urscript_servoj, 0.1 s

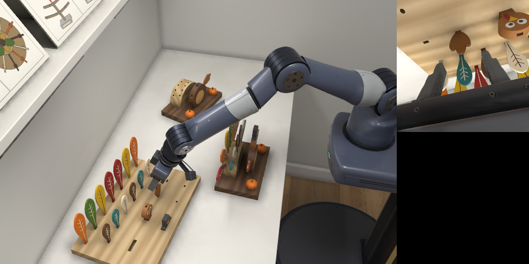R joints -28 72 44 -19 46 47, 701 286 110, 40 -5 -92, 13 99 0, 60. Torso joints 577. Base. Camera 377 1083 1096, 17 -72 -68, -97 -23 0
servoj([-0.4939, 1.2609, 0.7698, -0.3372, 0.7958, 0.8266])
rq_move(116)
set_torso([0.577])
set_base([0.000, 0.000, 0.0000])

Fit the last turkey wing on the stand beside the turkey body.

servoj([-0.4957, 1.2788, 0.7689, -0.3496, 0.7743, 0.8418])
set_base([0.000, 0.000, -0.0001])
